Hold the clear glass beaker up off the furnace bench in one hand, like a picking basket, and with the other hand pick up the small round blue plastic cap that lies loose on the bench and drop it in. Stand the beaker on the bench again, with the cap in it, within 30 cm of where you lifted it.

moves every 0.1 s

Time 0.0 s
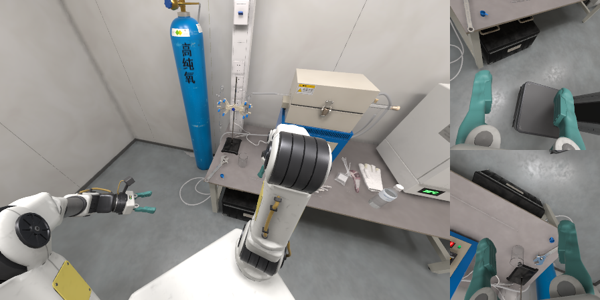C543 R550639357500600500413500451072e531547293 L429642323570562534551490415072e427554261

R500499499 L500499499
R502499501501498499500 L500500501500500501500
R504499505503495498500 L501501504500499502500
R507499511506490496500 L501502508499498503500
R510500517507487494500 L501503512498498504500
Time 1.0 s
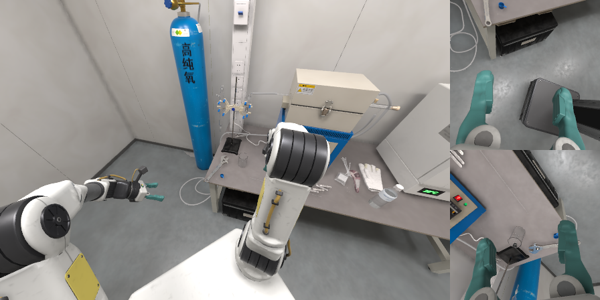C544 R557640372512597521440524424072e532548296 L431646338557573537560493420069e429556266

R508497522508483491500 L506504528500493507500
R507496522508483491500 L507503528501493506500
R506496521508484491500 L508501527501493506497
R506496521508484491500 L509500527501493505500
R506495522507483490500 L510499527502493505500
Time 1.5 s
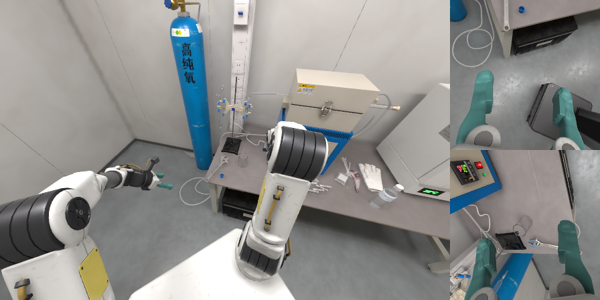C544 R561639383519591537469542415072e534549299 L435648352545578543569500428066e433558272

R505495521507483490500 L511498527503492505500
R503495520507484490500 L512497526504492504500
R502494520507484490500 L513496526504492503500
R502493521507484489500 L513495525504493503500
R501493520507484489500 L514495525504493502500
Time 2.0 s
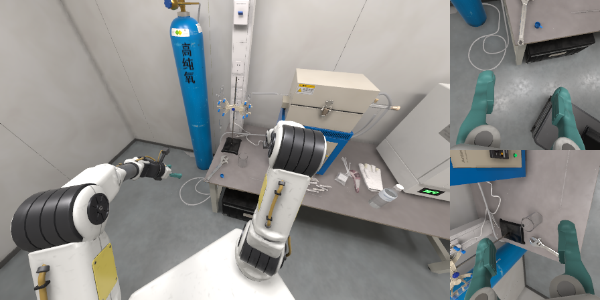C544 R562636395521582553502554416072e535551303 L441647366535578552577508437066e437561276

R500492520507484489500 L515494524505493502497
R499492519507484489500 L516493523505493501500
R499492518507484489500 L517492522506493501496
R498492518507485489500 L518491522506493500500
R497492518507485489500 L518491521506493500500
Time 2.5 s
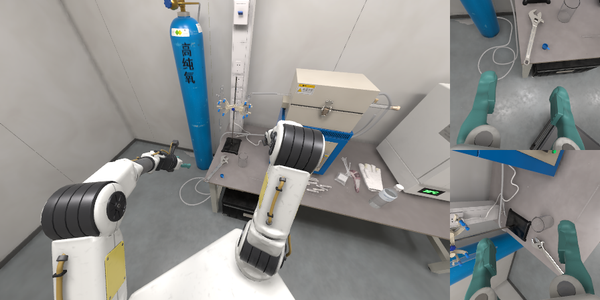C544 R562633405519572567535559427072e537552306 L450643378527574562584513447062e442563279

R496491517507485488500 L519490519506493499500
R496491516507485488500 L520489518506493499500
R494491516508485488500 L520489518506493498500
R494491516508486488500 L520489517507494498500
R493491515507486488500 L521488516507494498497
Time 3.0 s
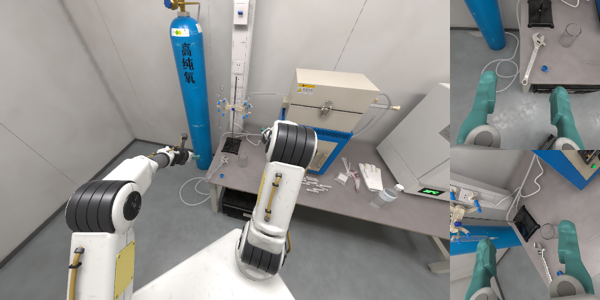C544 R559630414514559580563556447072e535554309 L460639388521566572590516459062e447565282

R492490514507486487500 L522487515507494497500
R492490514508486487500 L523487515507494497500
R491490514508486487500 L523487514507494496500
R490491512508487487500 L523486512507494496500
R489490511509487487500 L523485511507494495500
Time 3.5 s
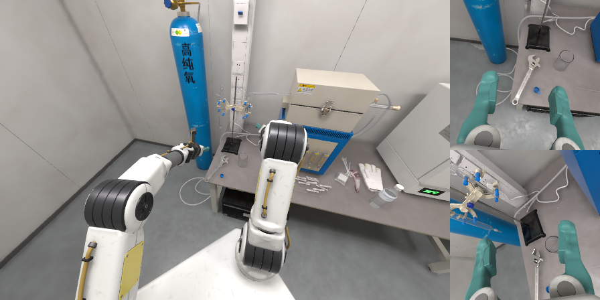C544 R555626421506546589585544471072e533556313 L471633395517557581594514470059e452567283

R489490511509487487500 L524485510507495495500
R489490511509486487500 L524485510508495495497
R488491509509487487500 L524485509508495495500
R486491508509487487500 L524485507508495494500
R486490508509488487500 L524484505507496493500
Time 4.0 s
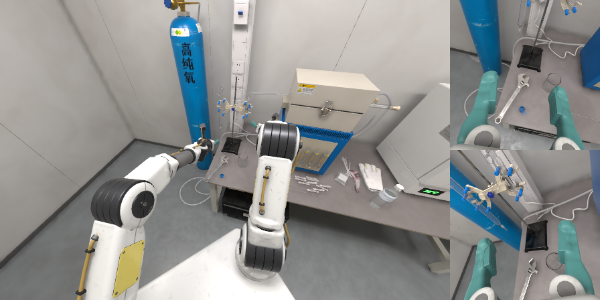C544 R549621427494532594597526498072e532558317 L484626400514545588598508480059e451571286

R486490507510488487500 L522485504507496493500
R486492506510488488500 L520486503506497494500
R486492505510488488500 L517489502505497495500
R487492503509490489500 L514491501504498496500
R489493501508492491500 L511493500504498497500
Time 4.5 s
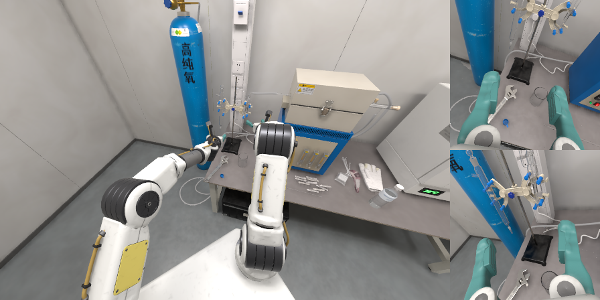C544 R542618430481519596598504519072e531560320 L492621402513536593599501486056e453573288

R493495500505495495500 L506495499
hold
L500498499
hold
hold
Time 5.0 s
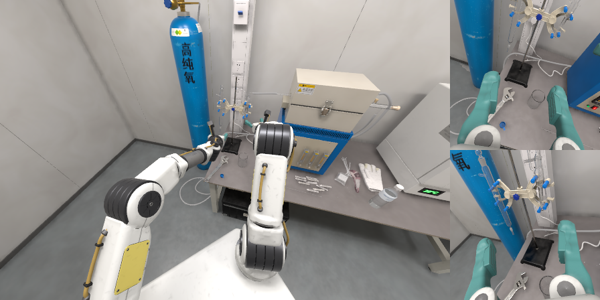C544 R541617430478517596598500522072e531561321 L494620402513534593599500487056e454574288

hold
hold
R499498498 L499498497
R499497497 L499498496
hold
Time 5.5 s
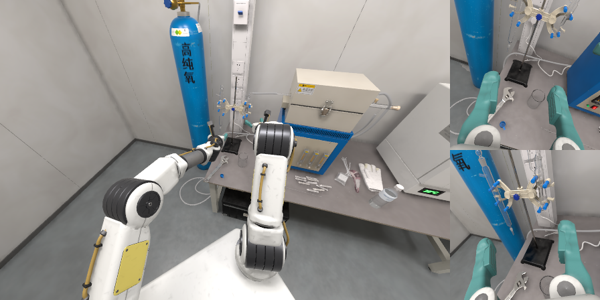C544 R541617430478517596598500522072e531561321 L494620402513534593599500486056e453573288

hold
hold
hold
R500500499 L499501498
R500503498e503506500 L499504498e500506501
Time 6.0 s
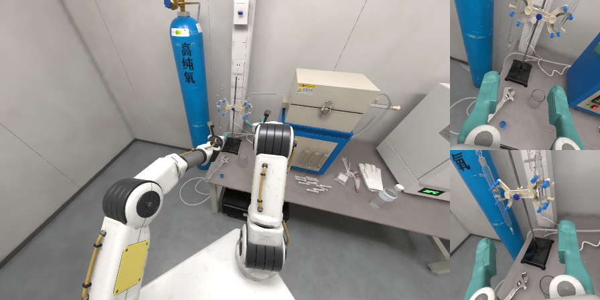C544 R541617430478517596598500522072e531561321 L494620402513534593599500487056e453573288

R500507498e503510500 L499508498e501510501
R499511498e502514500 L500511499e501514500
R499514499e500517501 L500514499e501517501
R500518499e500521501 L499518498e500521501
R500521499e500523501 L499521498e500523500
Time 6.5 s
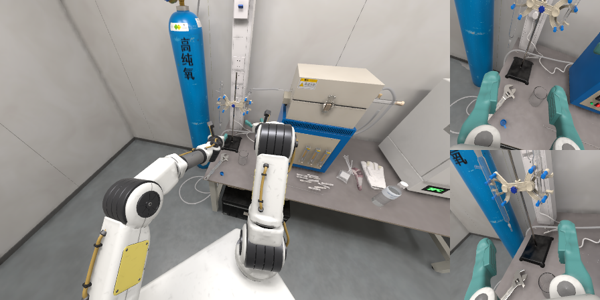C544 R541617430478517596598500522072e531560320 L494620402513534593599500487056e453572288

R499524498e500525502 L499524498e500525501
R499527498e500526503 L500527498e500527502
R500526499e500526503 L500526499e500526502
R500524499e501525502 L500524499e501525502
R499521498e501523501 L500521498e501523501
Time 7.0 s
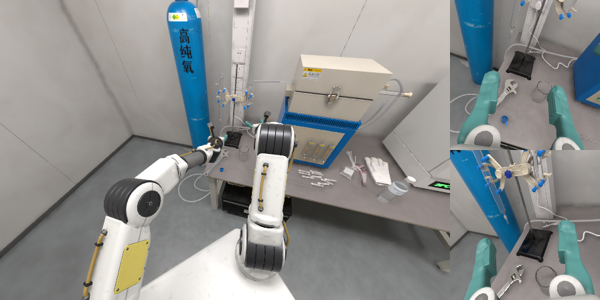C544 R541619430478517596598500522072e531560321 L494622402513534593599500487056e453573289

R499521498e500523501 L499521498e500523500
R500520499e500523501 L499521498e500523501
R500520499e500523501 L499521499e501523500
R500521499e500523501 L500521499e501523501
R499520498e500522501 L500519498e500522500
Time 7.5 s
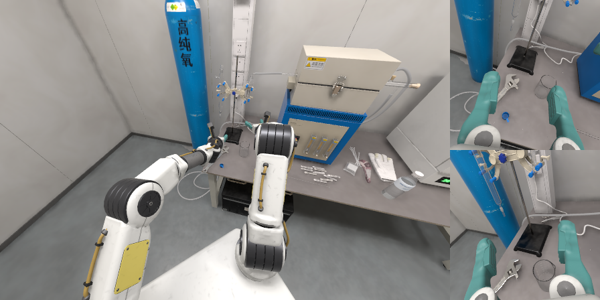C544 R541619430478517596598500522072e531560321 L494622402513534593599500486056e453573289

R499519498e500522500 L499520498e500522500
R499518498e500522500 L499520498e501523500
R500521499e500524501 L500521499e501524501
R500522499e500524501 L500521499e500524501
R500521499e501524501 L500521499e500523500
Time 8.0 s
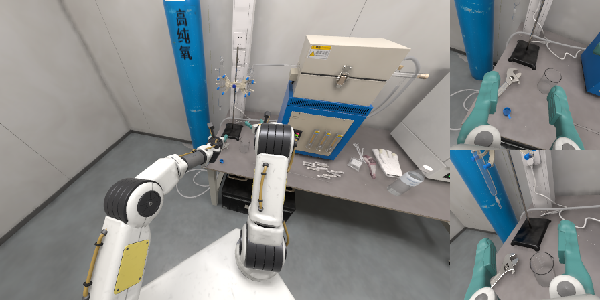C544 R541619430478517596598500522072e531560321 L494621402513534593599500486056e453573289

R499521499e501523501 L499522498e500523501
R499521498e500523501 L499522498e500523501
R500521499e500523501 L499521498e501523501
R500520499e500523501 L500520499e501523500
R500520499e500523500 L500520499e501523500
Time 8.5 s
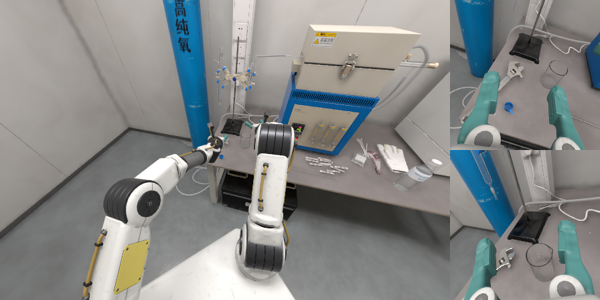C544 R541619430478517596598500522072e532560321 L494621402513534593599500486056e453573289

R500521498e500523501 L500521499e500524501
R500520499e500523501 L499521498e500523500
R499522499e500524501 L499522498e500523501
R499520499e500523500 L500521499e501523500
R500521498e500523500 L500521499e501523501
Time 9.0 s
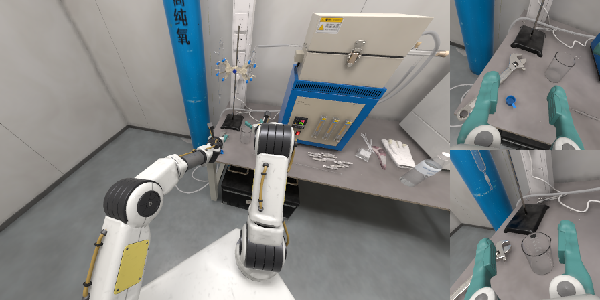C544 R541619430478517596598500522072e531560321 L494621402513534593599500486056e453573289

R500520499e500523501 L500521499e501523501
R500521499e500523501 L499521499e500523501
R499521499e500523501 L499521499e500523500
R499520499e501523500 L499520498e500523500
R499521499e501523501 L500521498e500523500
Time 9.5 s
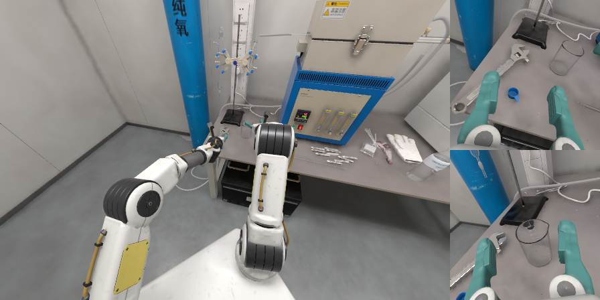C544 R541618430478517596598500522072e531560321 L494621402513534593599500487056e453573289

R500521499e500523501 L500522499e501523501
R500520499e500522501 L500521499e501523501
R500519499e500522500 L500520499e500522500
R500519498e500522500 L499519499e500522500
R500520499e500522500 L499520499e501522500
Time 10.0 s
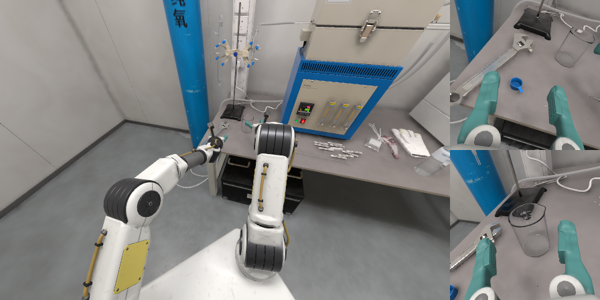C544 R541618430478517596598500522072e532560321 L494621402513534593599500487056e453573289

R500519499e500522500 L500518499e501522500
R500516499e500521498 L500516499e501521499
R500511499e500516498 L500511499e501516499
R500507499e500511500 L499508498e501511500
R500503499e500506501 Le500506500
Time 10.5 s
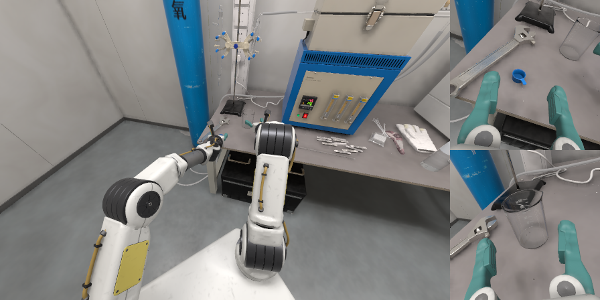C544 R541617430478517596598500522072e531560321 L494619402513534593599500486056e454573288

L500502499
L500500499
hold
hold
R497503508
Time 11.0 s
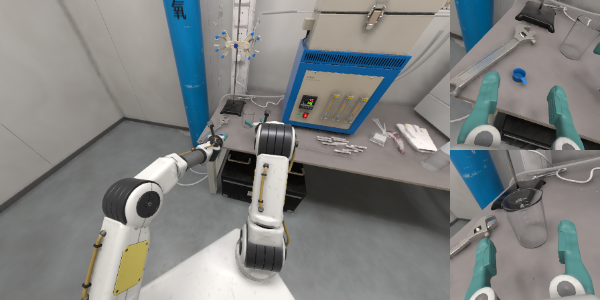C544 R541617430478517596598500522072e531561321 L494619402513534593599500487056e453573288

R495506517
R493510527
R492510531
R492509531
R493506527
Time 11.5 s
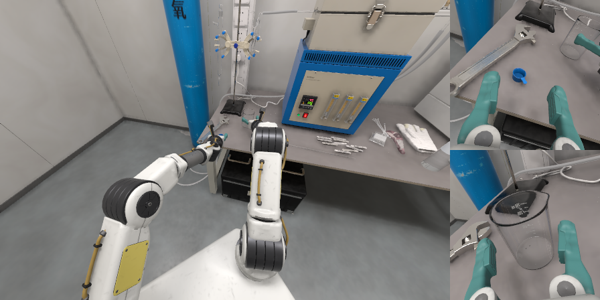C544 R538622445478518596597500522072e531570329 L494620402513534593599500487056e453573288

R494504522
R495503517
R497501510501501499500
hold
hold
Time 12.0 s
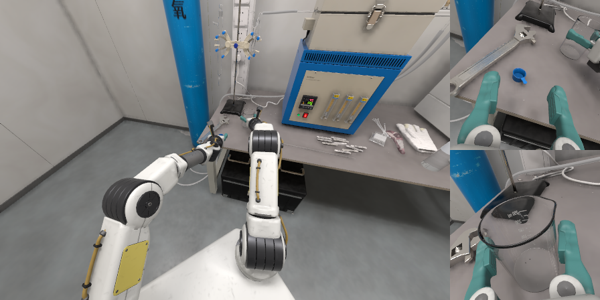C544 R536623451479517596598499522072e530576334 L494620402513534593599500487056e453573288

hold
R500499499500500500460
R500499499500500500460
R500498499500500500460
hold
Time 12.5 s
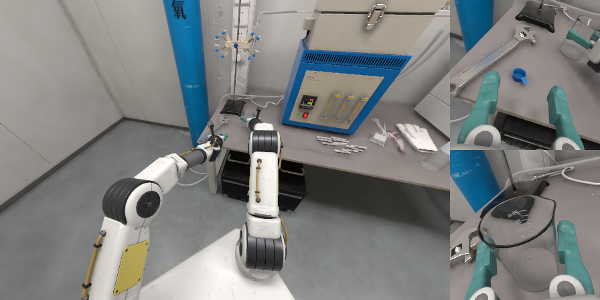C544 R536623451479517596598500522070e530576334 L494620402513534593599500487056e453573288

R499498499500500500490
R499498499500500500490
R499494499500500500490 L500501502501500500500
R500487499 L500505509502500499500
R500478499 L502510517504500499500
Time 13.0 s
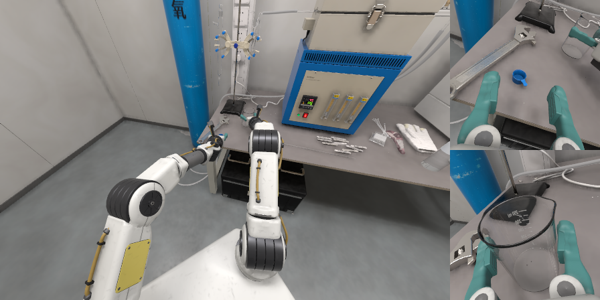C544 R536620451479518596598500521070e530575333 L494621404513533594599500487056e454575289

R500468499 L503515525506500499500
R500465499 L502517526507500499500
R500470499e504491493 L501515522506500499500
R500480499 L501509514504500499500
R500490499
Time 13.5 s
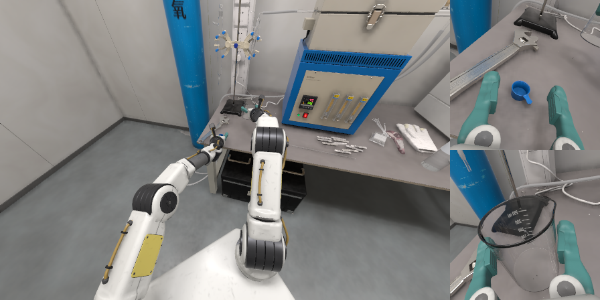C544 R536608451479518596598500521070e531570329 L495628415513525596599500487056e457591297

L500500500501500500500
L500498499
hold
hold
hold
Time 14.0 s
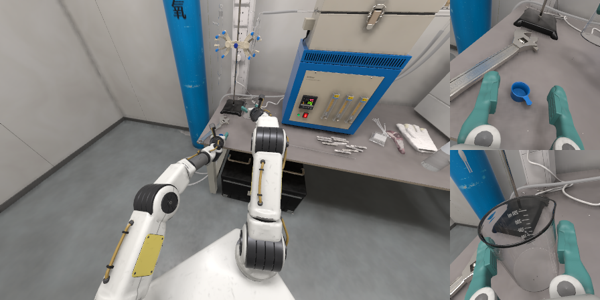C544 R536608451479518596598500521070e531569329 L495628415513524596599500487056e457592297

hold
hold
L500498499
hold
L500499499
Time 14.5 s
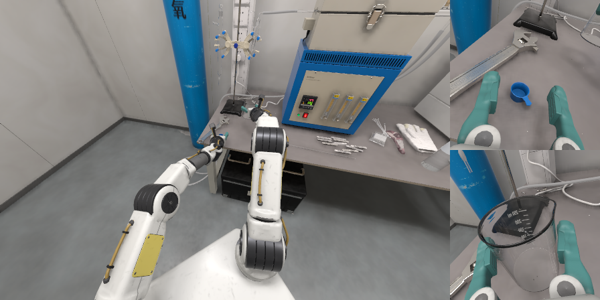C544 R536608451479518596598500521070e531569329 L495628415513524596599500487056e457592297

hold
hold
L500503502
L500507506
L501511509
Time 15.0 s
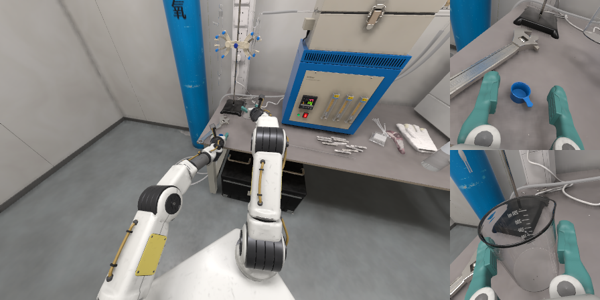C544 R536608451479518596598500521070e531569329 L495630417513525596599500487056e458594298

L501511511501500500500
L501509510
L500506508
L499499498500500500500
L500501499
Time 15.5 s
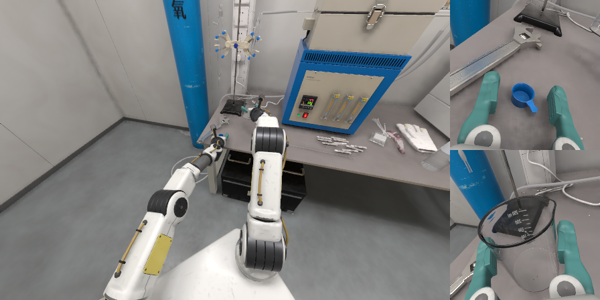C544 R536608451479518596598500521070e531569329 L495633420513525596599500486056e461602299

hold
hold
hold
hold
L499499499499502500500
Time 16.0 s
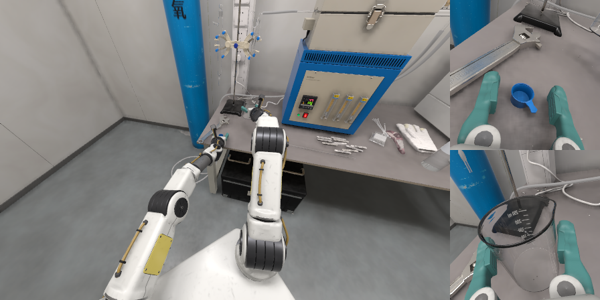C544 R536608451479518596598500521070e531569329 L496633420513525596599500486056e461602299

L499499499497503501500
L499499500496504501500
L501498500496504501500
L500499500497504500500
L500500499498503500500
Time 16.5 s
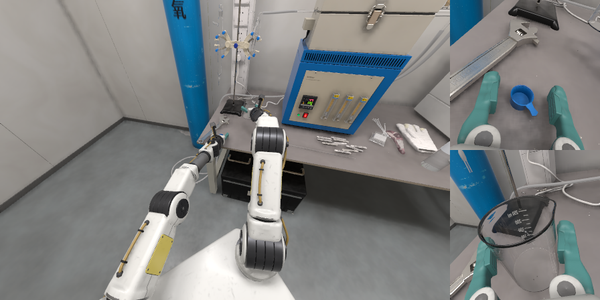C544 R536608451479518596598500521070e531569329 L496633421519530593598500480056e462603299

L500500499498503500500
L500499499
L499499499499501501500
hold
hold
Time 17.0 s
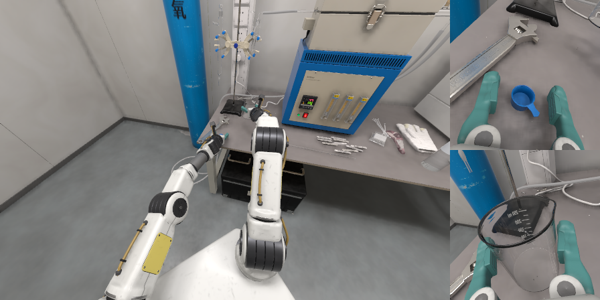C544 R536608451479518596598500521070e531569329 L496634421521532592597500478056e460606299

hold
hold
hold
L500499498500500500467
hold
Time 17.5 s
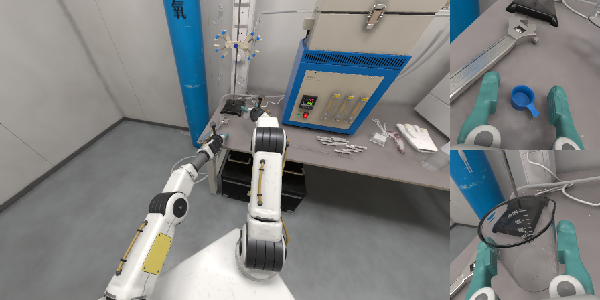C544 R536608451479518596598500521070e531569329 L496634421521532592597501478056e460606299

hold
L499498498
hold
hold
hold
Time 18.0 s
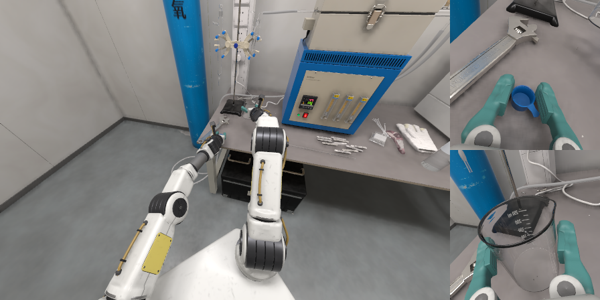C544 R536608451479518596598500521070e531569329 L496633421521533592597500478025e460606299

L500499498500500499496
hold
hold
hold
hold
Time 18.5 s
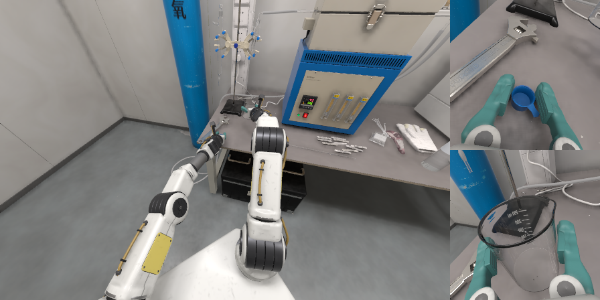C544 R536608451479518596598500521070e531569329 L496633421521532592597500478024e460606300

hold
R495498494500497500500 L500491497
R490498489500494500500 L500482496501501500500
R483498483500490500500 L501468493502501500500
R479499479500487500500 L502460492502501500500
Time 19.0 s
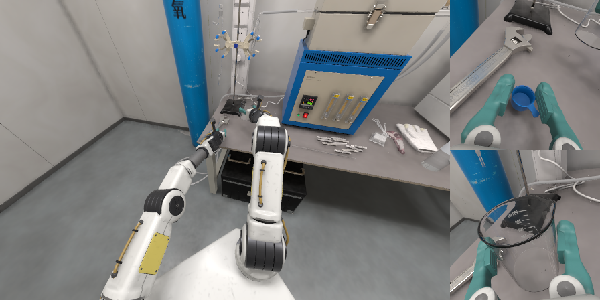C544 R532608446470518594595500531070e531567327 L497625420522531593597500477024e459601299

R476499476500485500500 L502454491502501500500
R476499476500485500500 L502452491502502500500
R475499476500485500500 L503451491502502500500
R475498475500484500500 L503451491502501499500
R475499475500484500500 L503452492502501499500
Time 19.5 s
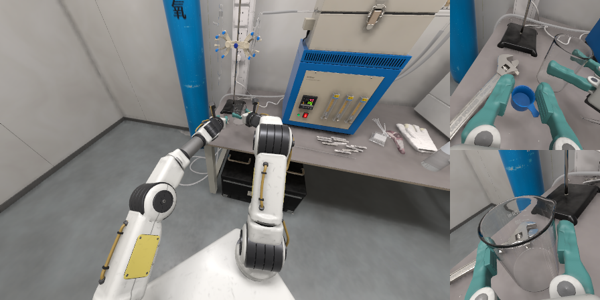C544 R520608435447518583584500554070e531563323 L498602417524528593597500475024e456588296

R476499475500484500500 L502455492502501500500
R475499475500484500500 L501464494502501500500
R476498475500485500500 L502475495
R475499475500486500500 L501487497501501499500
R476499475500487500500 L501496498
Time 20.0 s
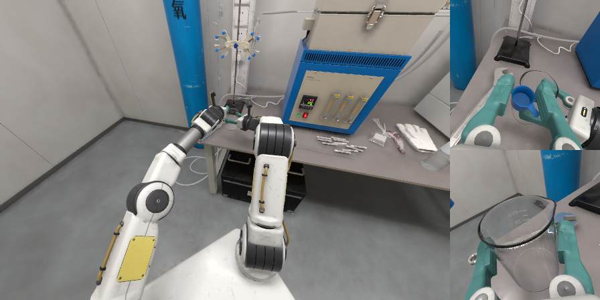C544 R508608423429518568569500572070e530560320 L499589415526526593596500473024e456585295

R477498477500489500500 L500503500
R480498479500492500500 L500507501
R482499482500494500500 L500508501
R485499484500495500500 L500506501
R491499490500496500500 L500503500
